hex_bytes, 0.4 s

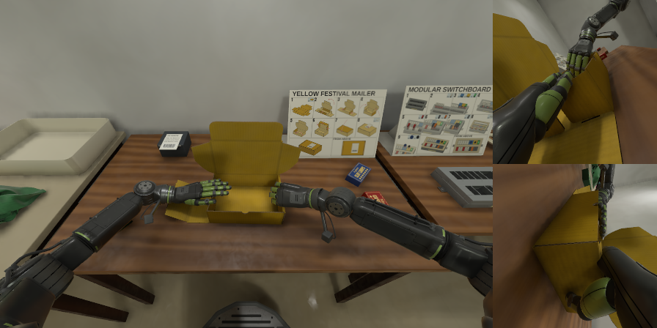R 120 556 385, -15 74 65, -99 -15 -5, 5, tips 14 37 122, 21 58 123, 4 57 126, -12 59 121, -28 61 110. L -132 580 362, 60 80 1, -79 59 -17, 29, tips 50 -105 75, 27 -143 97, 4 -154 102, -18 -145 97, -40 -125 83. Base. Head 0 45. Camera 586, 0 70 71, 100 0 0

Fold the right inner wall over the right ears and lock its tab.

7F98078018187F1801FFA8008008007F57EE7FA7FD7F07FC80080080080080080080180B7F9800800800AA27F27F27F58008008008008008008008008007FD81980F802800803800800
